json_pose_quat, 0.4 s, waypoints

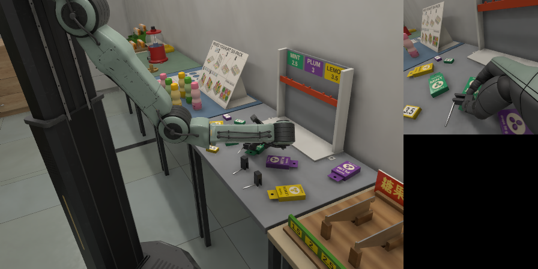R 420 370 52, -68 10 -73, 14 99 0, 4, tips 19 39 149, 21 72 150, 8 52 88, -14 49 78. Base. Camera 808 -652 715, -45 75 -48, 88 47 -10
{"arm": {"position": [0.420, 0.370, 0.052], "rotation": [0.369, -0.066, -0.927, -0.026], "gripper": 0.004, "thumb": [0.019, 0.039, 0.149], "index": [0.021, 0.072, 0.150], "middle": [0.008, 0.052, 0.088], "ring": [-0.014, 0.049, 0.078]}, "base": [0.000, 0.000, 0.000]}

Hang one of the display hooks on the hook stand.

{"arm": {"position": [0.404, 0.419, 0.072], "rotation": [0.200, -0.056, -0.978, -0.013], "gripper": 0.000, "thumb": [0.021, 0.051, 0.145], "index": [0.023, 0.060, 0.147], "middle": [0.008, 0.052, 0.082], "ring": [-0.014, 0.049, 0.073]}}
